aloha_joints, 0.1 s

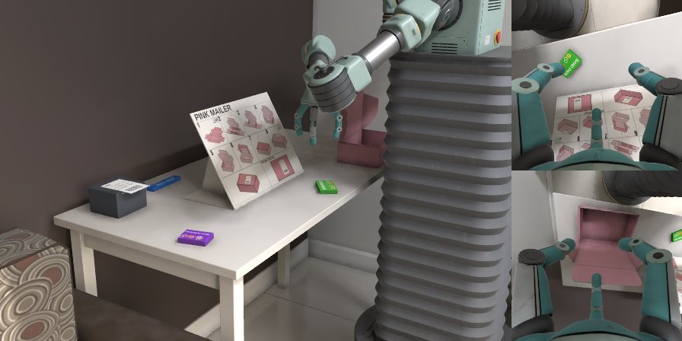R joints 68 60 -59 139 141 -134 55, 337 -266 1095, 0 0 -100, 34 94 0, 73, tips 0 -44 147, 39 22 147, -39 22 146. L joints 27 58 -40 136 112 -131 38, 322 293 959, 0 0 -100, -34 94 0, 103, tips 0 60 147, 52 -30 146, -51 -30 146. Torso joints 493. Base. Camera -464 1768 1373, 53 -79 -30, -83 -56 0
[0.479, 1.009, -0.697, 2.365, 1.950, -2.291, 0.668, 0.73, 0.000, 0.060, 0.147, 0.052, -0.030, 0.146, -0.051, -0.030, 0.146, 1.183, 1.049, -1.022, 2.420, 2.463, -2.341, 0.966, 0.51, 0.000, -0.044, 0.147, 0.039, 0.022, 0.147, -0.039, 0.022, 0.146, 0.493, 0.000, 0.000, 0.000]

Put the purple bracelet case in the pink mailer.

[0.484, 1.011, -0.704, 2.377, 1.952, -2.294, 0.681, 0.73, 0.000, 0.060, 0.147, 0.052, -0.030, 0.146, -0.052, -0.030, 0.146, 1.179, 1.059, -1.018, 2.428, 2.463, -2.338, 0.963, 0.51, 0.000, -0.044, 0.147, 0.039, 0.022, 0.147, -0.039, 0.022, 0.146, 0.493, 0.024, 0.040, 0.023]
